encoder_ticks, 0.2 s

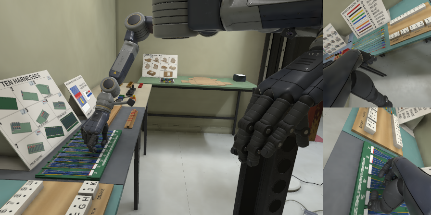R joints 33 83 -140 73 -14 8 102, 519 -152 26, 1 0 -100, 61 79 0, 20, tips 17 23 107, 17 71 108, 6 44 74, -10 40 66, -21 39 59. L joints -5 85 90 131 -54 -113 -118, 302 380 274, 0 0 -100, -100 0 0, 96, tips 15 12 123, 21 -106 124, 4 -106 125, -13 -107 122, -28 -104 102. Torso joints 654. Base. Camera 559 603 411, -33 -90 -28, -94 33 4
2429,2989,450,2882,1893,2142,3207,20,17,23,107,17,71,108,6,44,74,-10,40,66,-21,39,59,1991,3018,3072,3536,1431,760,705,96,15,12,123,21,-106,124,4,-106,125,-13,-107,122,-28,-104,102,654,0,0,2048

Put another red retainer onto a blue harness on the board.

2515,3001,428,2961,1911,2068,3213,20,17,23,106,17,71,108,6,44,74,-10,40,66,-21,39,59,1990,3018,3072,3536,1431,761,706,96,15,12,123,21,-106,124,4,-106,125,-13,-107,122,-28,-104,102,654,0,0,2048
